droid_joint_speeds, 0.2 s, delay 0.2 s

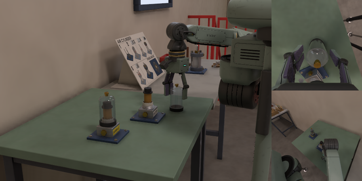R joints 88 103 -63 135 -61 99 -24, 508 -81 69, -1 0 -100, -98 22 1, 74. Torso joints 578. Base. Camera -111 980 434, 59 -76 -28, -79 -61 -2

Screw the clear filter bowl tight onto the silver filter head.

[0.00, 0.00, 0.00, 0.00, 0.00, 0.00, 0.00, 0.46, 0.000, 0.000, 0.000, 0.00]
